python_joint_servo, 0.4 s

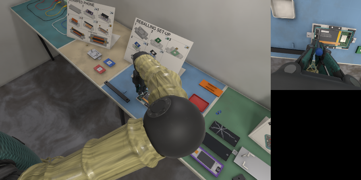R joints 138 42 27 106 -61 -59 -116, 719 -335 98, 0 0 -100, -47 -88 0, 8. Torso joints 546. Base. Camera 218 -550 856, 52 26 -81, 44 -90 -1
arm.servo_j([2.403, 0.732, 0.465, 1.853, -1.059, -1.027, -2.017])
arm.gripper.move(0.008)
torso.move(0.546)
base.move(0.000, 0.000, 0.000)

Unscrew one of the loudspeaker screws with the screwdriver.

arm.servo_j([2.386, 0.771, 0.500, 1.852, -1.090, -1.063, -2.322])
arm.gripper.move(0.006)
